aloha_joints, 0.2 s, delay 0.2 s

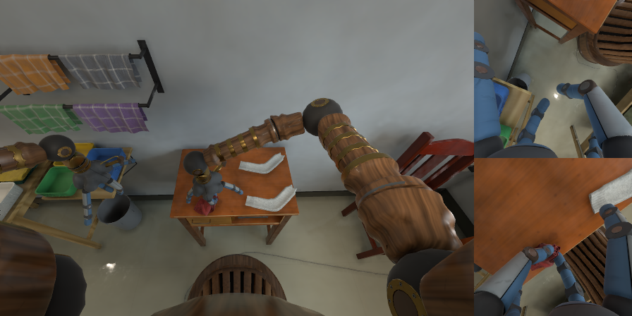R joints 6 77 -113 106 72 -79 -82, 449 100 71, 1 -12 -99, -99 -12 0, 3, tips 0 -11 181, 121 0 174, 1 12 182, -121 0 174. L joints 88 97 -121 118 -93 58 -78, 447 516 143, -2 -8 -100, -27 -96 8, 28, tips 0 24 179, 146 0 157, 0 -24 179, -144 0 160. Torso joints 406. Base. Head 0 54. Camera 100 -6 862, 58 0 -81, 0 -100 0
[1.541, 1.688, -2.110, 2.060, -1.631, 1.020, -1.369, 0.14, 0.000, 0.024, 0.179, 0.146, 0.000, 0.157, 0.000, -0.024, 0.179, -0.144, 0.000, 0.160, 0.106, 1.344, -1.970, 1.849, 1.249, -1.383, -1.423, 0.02, 0.000, -0.011, 0.181, 0.121, 0.000, 0.174, 0.001, 0.012, 0.182, -0.121, 0.000, 0.174, 0.406, 0.000, 0.000, 0.000, -0.002, 0.951]

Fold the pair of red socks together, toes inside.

[1.541, 1.687, -2.110, 2.059, -1.631, 1.019, -1.369, 0.14, 0.000, 0.024, 0.179, 0.146, 0.000, 0.157, 0.000, -0.024, 0.179, -0.146, 0.000, 0.157, 0.012, 1.335, -1.950, 1.757, 1.292, -1.421, -1.387, 0.00, 0.000, 0.000, 0.176, 0.121, 0.000, 0.175, 0.000, -0.002, 0.174, -0.122, 0.000, 0.174, 0.407, 0.000, 0.000, 0.000, -0.002, 0.951]
